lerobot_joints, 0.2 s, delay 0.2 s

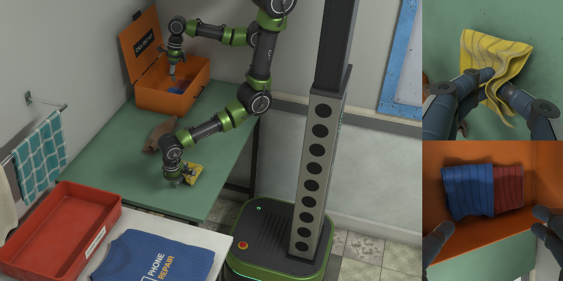R joints -15 17 84 12 -93 104, 574 -129 186, 9 -44 -89, 0 -90 44, 89, tips 0 -54 146, 12 53 146, -12 53 147. L joints 44 1 75 3 -79 -135, 346 372 36, 0 -70 -72, 0 72 -70, 0, tips 0 8 147, 12 -6 148, -12 -6 147. Torso joints 799. Base. Camera -290 1824 1401, 27 -75 -60, -94 -34 1
{"right_j1.pos": -14.9, "right_j2.pos": 16.8, "right_j3.pos": 83.7, "right_j4.pos": 12.4, "right_j5.pos": -92.6, "right_j6.pos": 103.7, "right_grip.pos": 71, "right_thumb_x.pos": 0.0, "right_thumb_y.pos": -53.6, "right_thumb_z.pos": 145.6, "right_index_x.pos": 11.5, "right_index_y.pos": 52.8, "right_index_z.pos": 146.4, "right_middle_x.pos": -11.5, "right_middle_y.pos": 52.7, "right_middle_z.pos": 146.6, "left_j1.pos": 44.1, "left_j2.pos": 1.0, "left_j3.pos": 74.8, "left_j4.pos": 3.2, "left_j5.pos": -78.5, "left_j6.pos": -134.6, "left_grip.pos": 0, "left_thumb_x.pos": 0.0, "left_thumb_y.pos": 7.8, "left_thumb_z.pos": 146.5, "left_index_x.pos": 11.5, "left_index_y.pos": -5.7, "left_index_z.pos": 147.6, "left_middle_x.pos": -11.5, "left_middle_y.pos": -5.5, "left_middle_z.pos": 147.4, "t1.pos": 799.1, "forward.pos": 0.0, "left.pos": 0.0, "turn_left.pos": 0.0}

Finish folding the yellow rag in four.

{"right_j1.pos": -14.9, "right_j2.pos": 16.8, "right_j3.pos": 83.7, "right_j4.pos": 12.5, "right_j5.pos": -92.6, "right_j6.pos": 103.7, "right_grip.pos": 71, "right_thumb_x.pos": 0.0, "right_thumb_y.pos": -54.2, "right_thumb_z.pos": 145.5, "right_index_x.pos": 11.5, "right_index_y.pos": 53.0, "right_index_z.pos": 146.1, "right_middle_x.pos": -11.5, "right_middle_y.pos": 53.1, "right_middle_z.pos": 146.6, "left_j1.pos": 41.1, "left_j2.pos": -2.7, "left_j3.pos": 85.2, "left_j4.pos": 1.1, "left_j5.pos": -83.5, "left_j6.pos": -131.0, "left_grip.pos": 0, "left_thumb_x.pos": 0.0, "left_thumb_y.pos": -17.0, "left_thumb_z.pos": 133.0, "left_index_x.pos": 11.5, "left_index_y.pos": 13.3, "left_index_z.pos": 137.7, "left_middle_x.pos": -11.5, "left_middle_y.pos": 13.1, "left_middle_z.pos": 137.7, "t1.pos": 799.1, "forward.pos": 0.0, "left.pos": 0.0, "turn_left.pos": 0.0}
